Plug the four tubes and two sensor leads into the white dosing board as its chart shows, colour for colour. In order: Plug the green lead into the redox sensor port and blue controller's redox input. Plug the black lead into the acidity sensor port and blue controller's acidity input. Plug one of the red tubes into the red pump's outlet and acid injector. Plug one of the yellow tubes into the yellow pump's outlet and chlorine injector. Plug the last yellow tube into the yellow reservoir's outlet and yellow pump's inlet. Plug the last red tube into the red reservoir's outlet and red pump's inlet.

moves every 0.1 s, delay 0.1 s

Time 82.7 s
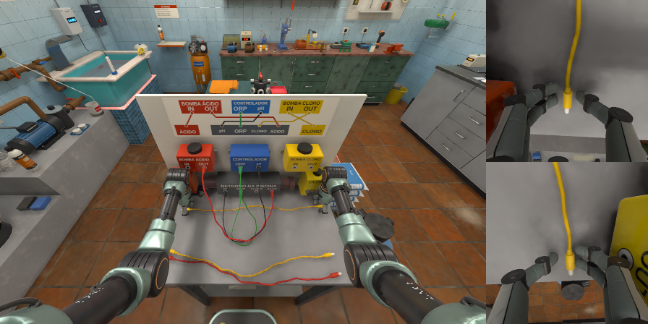C545 R590684359507600501499499600024t500478645i512519646m488520646e576617280 L434684356493600501501501400025t500522645i512480646m488479647e439621277 E500546

Rm500502500 Lt500500501
Ri500503501 Li500498502
Rt500504501i500498501m500495500 Lt500497500i500502501m500504500
Ri500496501m500494500 Lt500495500i500504501m500505500
Rt500505500i500496500 Lt500494500i500505500
Rt500506500i500495500m500494500 Lt500495500m500505500
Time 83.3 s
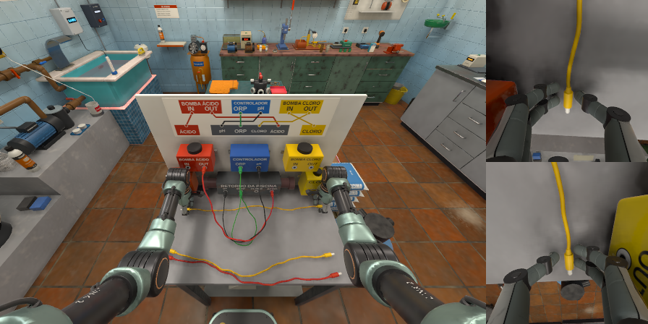C545 R590684359507600501499499600020t500480646i512517647m488517647e576616280 L434684356493600501502501400019t500519645i512482646m488483647e439621277 E500546

Rt500506500i500494500m500494500 Lt500495500i500505500m500505500
Rt500506500m500494500 Lt500495500m500505500
R500503498t500506499i500495500m500496499 Lt500495500i500504500m500505500
Rt500501499i500495500m500499499 Lt500500499i500504501m500500499
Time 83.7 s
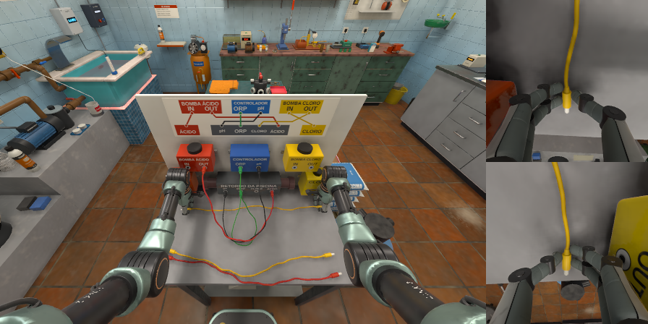C545 R590684359507600501499499600010t500485646i512512647m488512648e575616280 L434684356493600500502500400011t500514646i512486646m488487647e439621277 E500546

Ri500494500 Li500504500m500500499
Li500505500
Rt500509497i500495498m500493498 Li500499500
Rt500523490i500486493m500483493 Lt500487495i500508497m500510497
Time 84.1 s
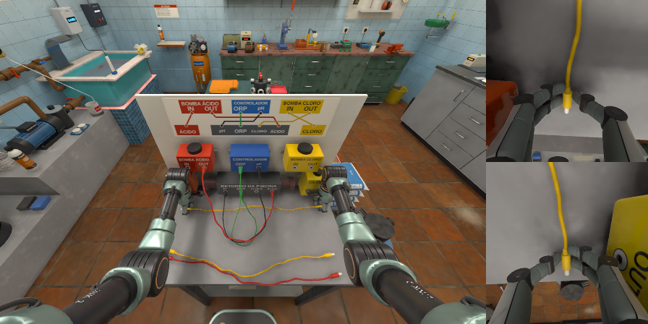C545 R590684359507600502499499600010t500484646i512508647m488512647e576616280 L434684356493600501502501400011t500516645i512490646m488486646e439621276 E500546

Rt500533481i500478487m500474487 Lt500474487i500517491m500520491
Rt500534478i500475485m500472485 Lt500467480i500525487m500526486
hold
hold
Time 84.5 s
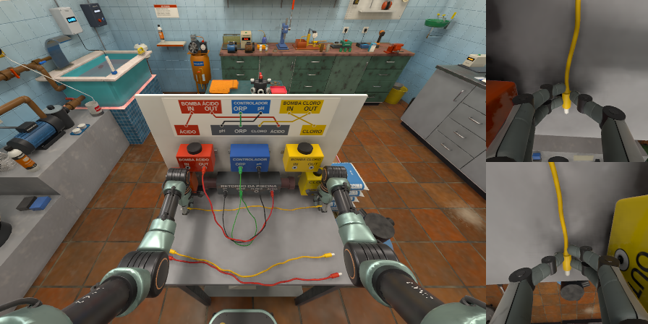C545 R590684359507600502499499600005t500488645i512509646m488511647e576616280 L434684356493600501502501400005t500511644i512490645m488488646e439621276 E500546

Rt500532480 Lt500471482
hold
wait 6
R500502497 L500501497
R500497496 L500496496
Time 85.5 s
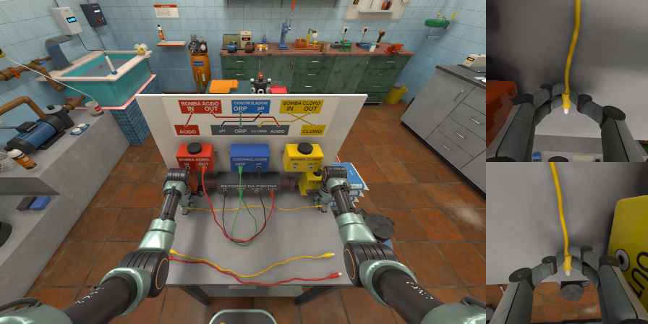C545 R590684359507600502499499600005t500489644i512509646m488512647e576616280 L434684356493600501502501400005t500511643i512490645m488488646e439621276 E500546

R500490495 L499490495
R500482494 L499482495
R500478494 L500479494
R500481494 L500481495
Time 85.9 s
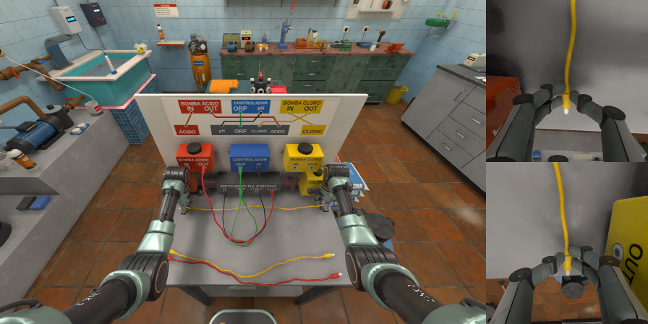C545 R589680357507600501499499600005t500489644i512509646m488512647e576617277 L434680354493600500501500400005t500511643i512490646m488488646e439622274 E500546

R500486496 L500486496
R500493498 L499492498
hold
hold
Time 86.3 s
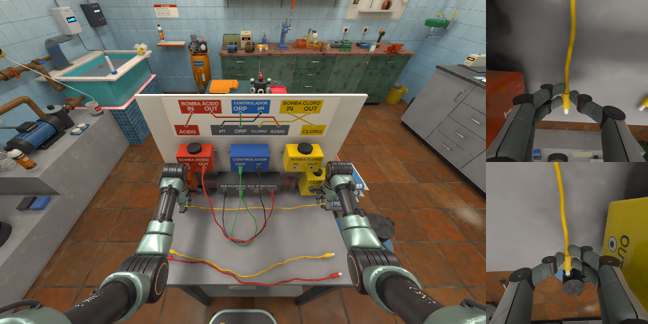C545 R589675356507600501499499600005t500489644i512509646m488512647e577618276 L434675353493600500501500400005t500511643i512490646m488488646e439622273 E500546

hold
hold
hold
hold
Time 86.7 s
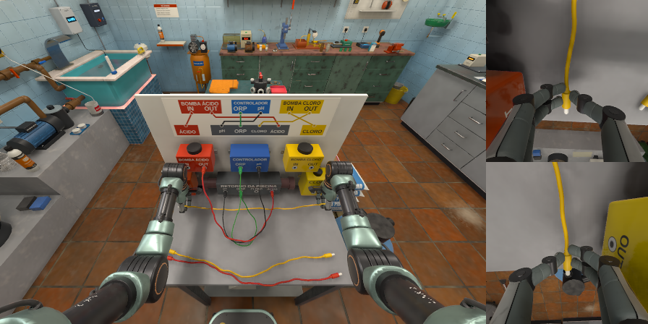C545 R590675356507600501499499600005t500489644i512509646m488512647e577618276 L434675353493600500501500400005t500511643i512490646m488488646e439622273 E500546

L499500499
hold
R500498499
hold
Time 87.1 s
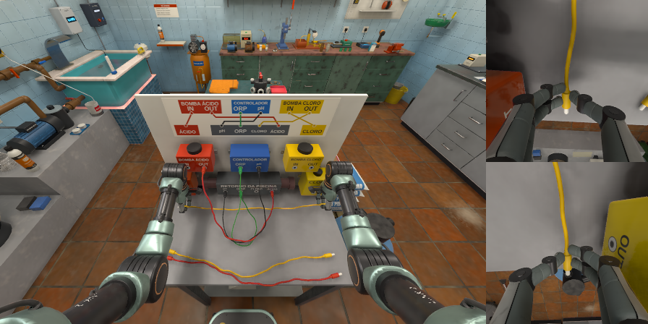C545 R590675356507600501499499600005t500489644i512509646m488512647e577618276 L434675353493600500501500400005t500511643i512490646m488488646e439622273 E500546

hold
hold
R500495497 L499495497500499496500
R500491492 L499491493500499492500
R500487480 L498487480500500489500
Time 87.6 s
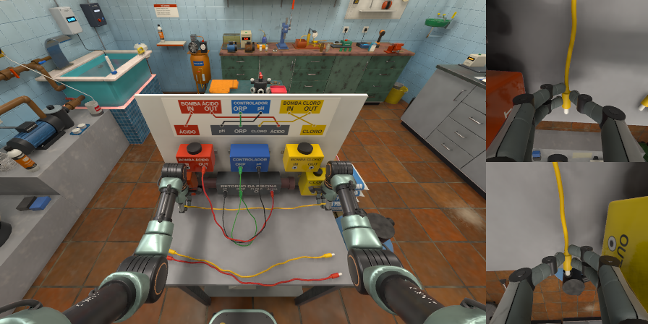C545 R590675356507600501499499600005t500489644i512509646m488512647e577618276 L434675353495600500502500400005t500511643i512490646m488488646e437622273 E500546

R499484466 L498484467501500487500
R499485453 L498485454501500489500
R500488446 L499488448500501492500
R501492444499500500500 L499492446499501494500
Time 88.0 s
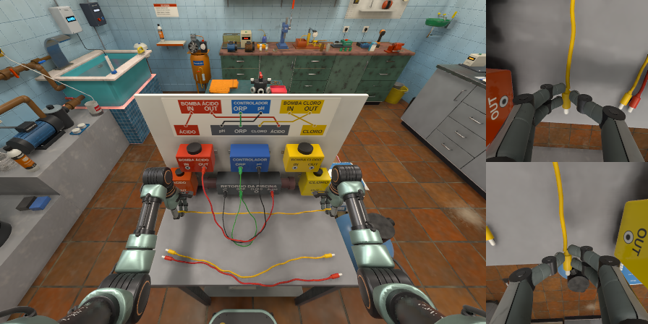C545 R590669343507600501499499600005t500489644i512509646m488512647e582623264 L434669341511599501502501400005t500511643i512490646m488488646e428626261 E500546

R501494444 L499494446499500496500
R500496445 L499495447
R501496444 L499496446500500498500
R501497444 L499497447
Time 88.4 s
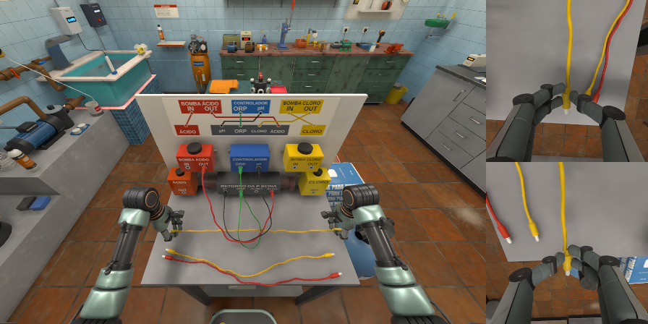C545 R590666320508600501499499600005t500489644i512509646m488512647e593624242 L434666319516599501502500400005t500511643i512490646m488488646e418629241 E500546

R501497443 L499497446
R501497445 L500497446499500500500
R500497447 L501498448
R499496455500498500500 L502498454501502500500
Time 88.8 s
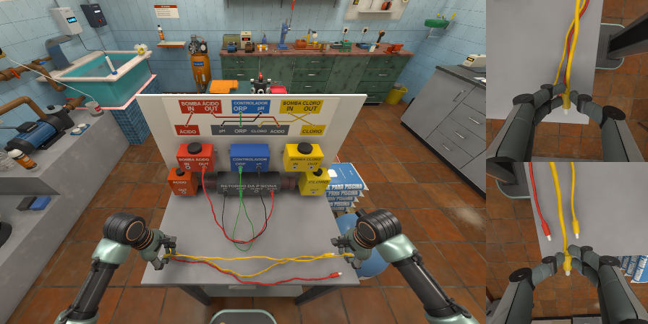C545 R590665298508600501498499600005t500489644i512509646m488512647e611611222 L434665297517598501502501400005t500511643i512490646m488488646e406623221 E500546

R498494467501496501500 L505497464502504500500
R496492491502492501500 L509498480503507499500
R495489514504487502500 L512499495505510499500
R495487534506484502500 L514499507507511499500
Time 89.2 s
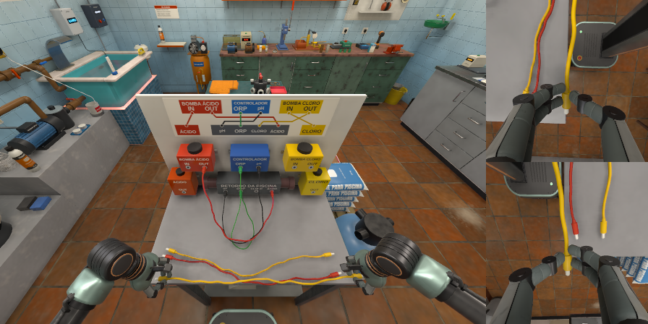C545 R589663285507600503492498600005t500489644i512509646m488512647e628588219 L436664282517598503496504400005t500511643i512490646m488488646e399614207 E500546

R495485543506483502500 L515499512507512499500
R493485548506482503500 L516498515507512499500
R492485548506482503500 L516498515507512498500
R492485549507482503500 L516497516508512498500
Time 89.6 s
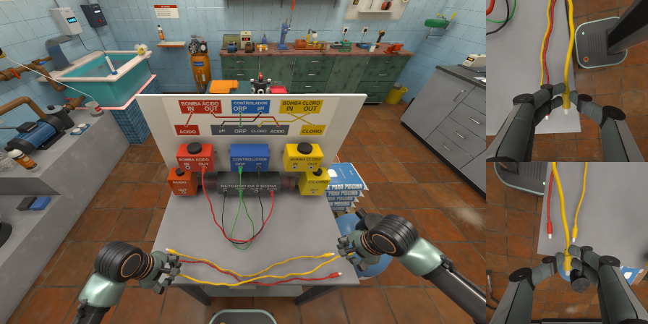C545 R587658298503599511472490595005t500489644i512509646m488512647e622598224 L441664285520598509481512403005t500511643i512490646m488488646e413620204 E500546

R491485549507482503500 L516496516508512497500
R490486548506482504500 L517495514508512497500
R489487547505482504500 L517494512508512496500
R487488546505482504500 L517492511508512496500
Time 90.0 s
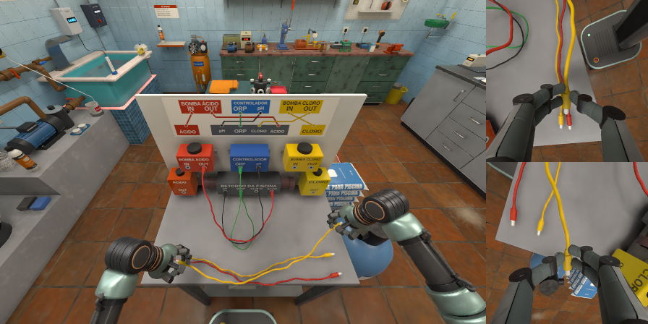C545 R583652319494598520449480583005t500489644i512509646m488512647e610613236 L449663292525596515465524409005t500511643i512490646m488488646e425625207 E500546

R485490544505482505500 L516491509508511496500
R483492542505482505500 L515491506508510495500
R479495540505482505500 L515490505507510495500
R473500534505483505500 L514490504507510495500
